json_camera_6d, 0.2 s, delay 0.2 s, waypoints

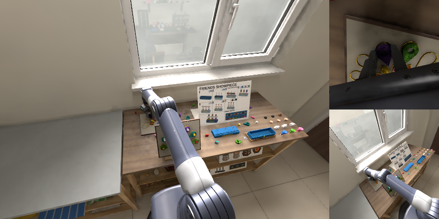R -119 42 1012, 0 70 71, 75 -47 46, 30. Base. Camera 785, 0 -71 -71
{"arm": {"position": [-0.119, 0.042, 1.012], "rotation": [-0.659, -0.538, 0.525, 0.752, -0.468, 0.464], "gripper": 0.030}, "base": [0.000, 0.000, 0.000]}

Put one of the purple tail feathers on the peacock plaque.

{"arm": {"position": [-0.119, 0.047, 1.018], "rotation": [-0.659, -0.538, 0.526, 0.752, -0.468, 0.464], "gripper": 0.025}, "base": [0.000, 0.000, 0.001]}
